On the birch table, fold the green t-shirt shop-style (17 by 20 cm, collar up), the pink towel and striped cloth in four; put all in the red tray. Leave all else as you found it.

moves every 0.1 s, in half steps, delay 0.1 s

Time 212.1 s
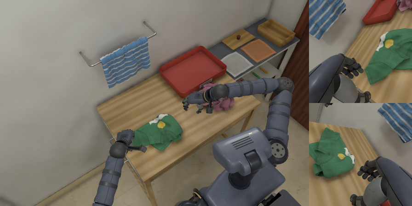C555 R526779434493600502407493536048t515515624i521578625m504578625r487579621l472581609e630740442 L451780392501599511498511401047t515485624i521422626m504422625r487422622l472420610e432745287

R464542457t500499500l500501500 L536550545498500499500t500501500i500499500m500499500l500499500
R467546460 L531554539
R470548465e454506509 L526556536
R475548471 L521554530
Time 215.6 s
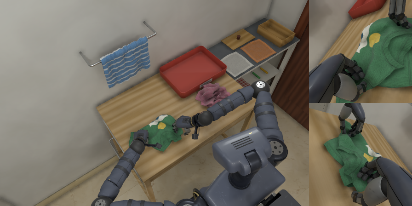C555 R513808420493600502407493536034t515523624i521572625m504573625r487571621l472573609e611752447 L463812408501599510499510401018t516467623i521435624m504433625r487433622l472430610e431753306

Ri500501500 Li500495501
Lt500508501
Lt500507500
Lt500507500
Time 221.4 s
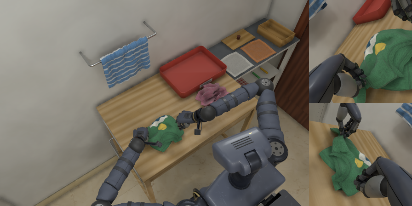C555 R514794420490599503407490536000t513544624i522551626m503552627r487551622l472553609e614746446 L465798405501599512499512401000t517455622i522443626m505447625r487451622l472449609e431749302

Rt501501499i500499500m500499499
Rt501498499i500501500
Rt501499500
Rt501502499i500499500
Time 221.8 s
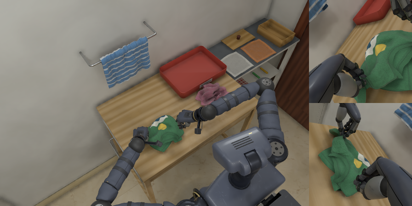C555 R514794420490599503407490536000t513544623i523551626m503551626r487551622l472553609e614745446 L465798405501599512499512401000t517455622i522443626m505447625r487451622l472449609e431749302

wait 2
L498500499
hold
Rm500499500
hold
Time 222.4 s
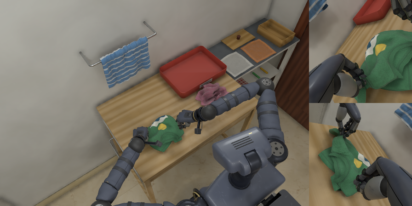C555 R514794420490599503407490536000t513545622i523551626m503551626r487551622l472553609e614745446 L465798405501599512499512401000t517455622i522443626m505447625r487451622l472449609e431749302

R500498500
Ri500498499m500499499
R502500501501496502500t501498500i500501500m500501499r500502500l500502500
R506500502503492505500t500494501i500504501m500504500r500505500l500505500
R508502502502492507500t500487501i501512501m500510500r500508500l500507500
R505502503500492506500t500492501i500508501m501506500r500506500l500506500 L502500501
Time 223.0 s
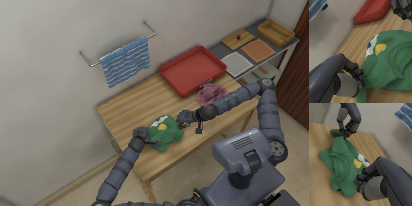C555 R514794420488599504406487532000t513541623i523553626m503554626r487554622l472556609e617747446 L464798405501599512499512401000t517455622i522443626m505447625r487451622l472449609e431749302

R504502501501492504500t501489501i500511500m501509500r500510500l499510500
R504502501501492504500t501496500i499504499m501504500r500505500l500505500e519500499
R506504502501492504500t501492500i499507499m500508500r500508500l500508500
R506504502501494504500t501497500i499502499m500503500r500503500l501503500 L500500500
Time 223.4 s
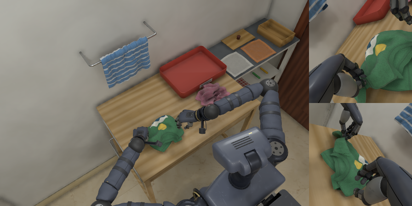C555 R515794420484599504405483526019t514530624i523564626m504564626r487564622l472566609e621747445 L465798405501599512499512401000t517455622i522443626m505447625r487451622l472449609e431748302

R506506502501494504500t501493501i498506500m500507500r500507500l500507500
R504506501501494502500t501496501m500504500r500504500
R502506501501494502500t500494501i499506500m500506500r500506500l500507500
R501504502499496502500t500497500m500503500r500503500l500503500
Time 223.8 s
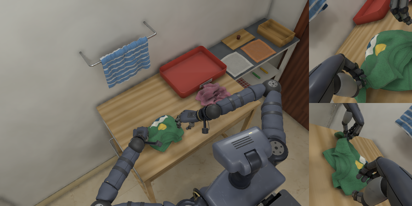C555 R516795421481598504404481522031t515524625i521570626m504570626r487570622l472572609e623749445 L465798405501599512499512401000t517455622i522443626m505447625r487451622l472449609e431748302

R503506503499496502500t500495500i500505500m500505500r500505500l500505500
R504506501t500497500i500502500m500502500r500503500l500502500
R502508501501498502500t500495500i500504500m500504500r500505500l500505500
R500508500r500503500
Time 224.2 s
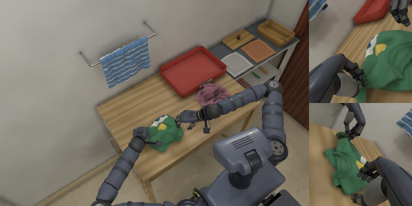C555 R517797421480598504404480519040t515519625i521574626m504574626r487575622l472577610e625750444 L465798405501599512499512401000t517455622i522443626m505447625r487451622l472449609e431748302

R500508500t500496500i500504500m500504500r500504500l500504500
R500510500500498500500
R500514500t500496500i500504500m500504500r500503500l500503500
R500518500r500503500l500503500
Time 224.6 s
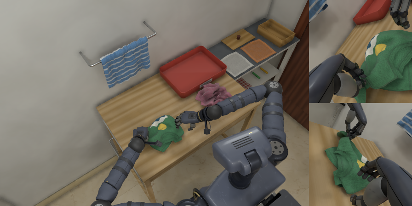C555 R516799421479598504404479518048t514515625i521578626m504578626r487579622l472581610e625752444 L465798405501599512499512401000t517455622i522443626m505447625r487451622l472449609e431748302

R500522500t501497500i500503500m500503500r500503500l500503500
R501526498t501497500i500503500m500503500r500503500l500503500
R500528500
R500532500t500497500i500503500m500503500r500503500l500502500
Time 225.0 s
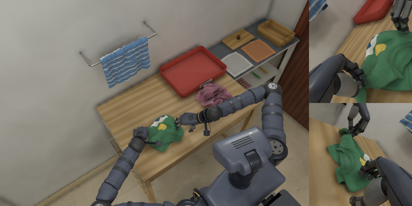C555 R517804421479598504404479518056t515512625i521582626m504582626r487583622l472585610e625755445 L465798405501599512499512401000t517455622i522443626m505447625r487451622l472449609e431748302

R500532500
R501530498
R501518498
R500506500
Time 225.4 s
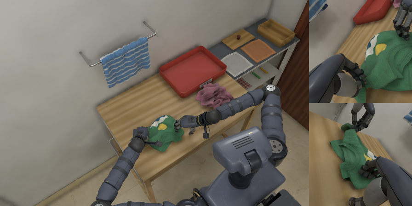C555 R516810421479598504404479518060t515509625i521584626m504585626r487585622l472587610e625758445 L465798405501599512499512401000t517455622i522443626m505447625r487451622l472449609e431748302

hold
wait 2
R500504500t500503500i500498500m500497500r500497500l500498500
R500506500t500505500m500498500r500494500l500495500
Rt501520498i500491499m500494499l500495500
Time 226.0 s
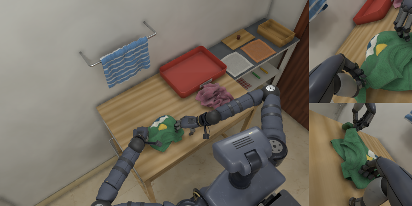C555 R517810421480598504404479518057t515511625i521583626m504583626r487581622l472583610e625758445 L465798405501599512499512401000t517455622i522443626m505447625r487451622l472449609e431748302

R498506501t503537492i500482498m500490498r500496500l500496500
Rt504544485i500476495m500486497r500495500l500495500
Rt499488502i500503501m500500501r500499500l500500499
Ri500513502r500501500
